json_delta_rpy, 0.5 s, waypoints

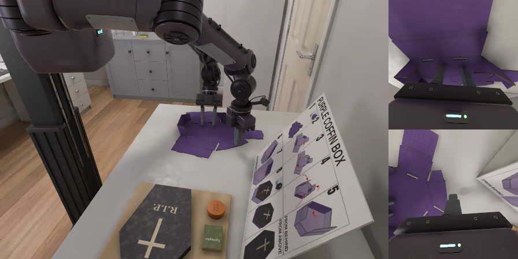R 559 -83 841, 0 0 -100, 35 -94 0, 0. L 466 94 818, -8 -47 -88, 98 -18 0, 38. Base. Camera 388 -748 1320, 2 84 -54, 100 -3 -2

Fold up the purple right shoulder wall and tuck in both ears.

{"right": {"position": {"x": -0.2, "y": 2.4, "z": -24.7}, "rotation": {"roll": 0.0, "pitch": 0.0, "yaw": -1.0}}, "left": {"position": {"x": -0.8, "y": -0.4, "z": -7.7}, "rotation": {"roll": 0.3, "pitch": -0.1, "yaw": 0.0}}}
